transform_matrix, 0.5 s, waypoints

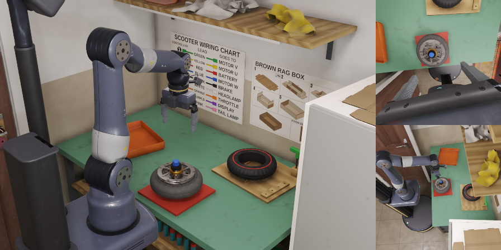R 410 71 313, 0 0 -100, 19 -98 0, 110. Base. Camera -595 -1011 1060, 62 64 -45, 72 -70 -1
matrix: 0.983 0.185 0.001 0.410 0.185 -0.983 0.000 0.071 0.001 0.000 -1.000 0.313; gripper: 0.110
base: 0.000 0.000 0.000

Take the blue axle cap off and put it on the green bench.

matrix: 0.966 0.258 0.005 0.429 0.258 -0.966 0.003 0.102 0.005 -0.001 -1.000 0.194
